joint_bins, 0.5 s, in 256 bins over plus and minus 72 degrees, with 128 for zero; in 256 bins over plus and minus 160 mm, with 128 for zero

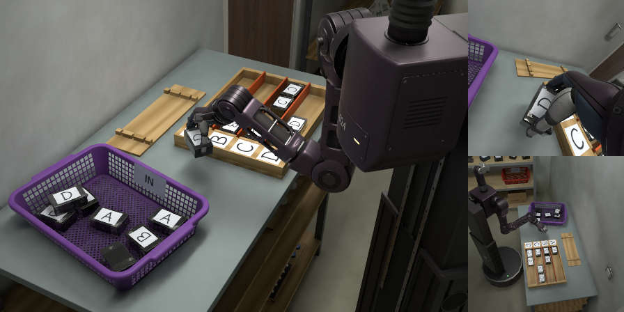R joints -5 -6 35 130 -22 -81 44, 330 -392 127, 26 -6 -96, 17 -98 11, 79, tips 12 -10 103, 17 81 105, 4 82 105, -11 83 102, -23 78 91. Torso joints 810. Base. Camera 516 708 924, -20 -77 -61, -97 25 1

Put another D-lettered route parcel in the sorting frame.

99 137 150 130 144 134 151 202 128 128 128 128 128 128 128 128 128 128 128 128 128 128 128 128 128 128 128
